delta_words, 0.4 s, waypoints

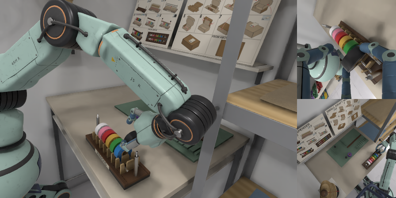R -22 308 474, -47 59 66, 34 81 -48, 59, tips 0 -37 147, 33 18 146, -34 18 147. Base. Camera 450, 3 37 93, 100 -8 0

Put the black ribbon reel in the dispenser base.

R left 13 down 25 near 11 tipaway 1 ccw 3 tipleft 1 close 15t500500500i491498498m510498498 B500500500
